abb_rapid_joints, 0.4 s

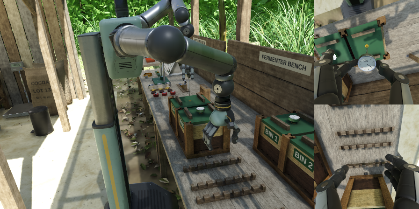R joints 105 72 -126 114 -69 -5 -56, 414 -407 194, 0 -1 -100, -99 -10 0, 90, tips 0 -55 145, 23 53 146, 0 53 147, -23 53 147. L joints 122 24 -110 131 -67 18 91, 379 77 359, 1 0 -100, 24 97 0, 38, tips 0 29 145, 23 -83 143, 0 -26 147, -23 -78 145. Torso joints 842. Base. Camera 152 -1165 690, 2 93 -38, 99 -6 -8
T_ROB_R: MoveAbsJ [104.5,72.1,-125.6,114.4,-68.6,-5.2,-55.7], vmax, fine, tool0;
T_ROB_R: g_MoveTo 89.6;
T_ROB_R: Set_thumb [0.0,-54.7,145.2];
T_ROB_R: Set_index [23.0,53.2,146.4];
T_ROB_R: Set_middle [0.0,52.7,147.1];
T_ROB_R: Set_ring [-23.0,53.0,147.0];
T_ROB_L: MoveAbsJ [122.1,24.1,-109.7,130.7,-66.6,17.8,91.4], vmax, fine, tool0;
T_ROB_L: g_MoveTo 38.0;
T_ROB_L: Set_thumb [0.0,29.3,144.8];
T_ROB_L: Set_index [23.0,-82.5,143.4];
T_ROB_L: Set_middle [0.0,-26.4,146.5];
T_ROB_L: Set_ring [-23.0,-78.0,144.9];
Set_torso [842.2];
Set_base [0.0,0.0,0.0];

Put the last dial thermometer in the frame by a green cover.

T_ROB_R: g_MoveTo 90.3;
T_ROB_R: Set_thumb [0.0,-55.1,145.1];
T_ROB_R: Set_index [23.0,53.4,147.2];
T_ROB_R: Set_middle [0.0,53.1,147.0];
T_ROB_R: Set_ring [-23.0,53.4,147.0];
T_ROB_L: MoveAbsJ [121.1,24.0,-110.4,130.7,-66.4,16.4,91.2], vmax, fine, tool0;
T_ROB_L: g_MoveTo 23.4;
T_ROB_L: Set_thumb [0.0,15.2,141.1];
T_ROB_L: Set_index [23.0,-82.1,143.6];
T_ROB_L: Set_middle [0.0,-6.5,140.7];
T_ROB_L: Set_ring [-23.0,-78.6,145.2];
Set_base [0.1,0.0,0.0];
